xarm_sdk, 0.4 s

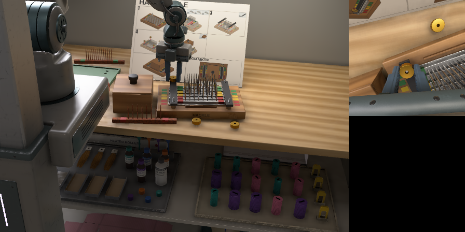R 510 -249 67, 0 0 -100, -12 -99 0, 26. Base. Camera -883 -466 716, 86 13 -49, 16 -99 2
arm.set_servo_cartesian([509.6, -248.8, 67.0, -180.0, 0.1, -7.0])
arm.set_gripper_position(201)
base.move(0.0, 0.0, 0.0)

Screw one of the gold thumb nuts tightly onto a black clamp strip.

arm.set_servo_cartesian([510.6, -248.9, 66.4, -180.0, -0.1, -4.2])
arm.set_gripper_position(278)
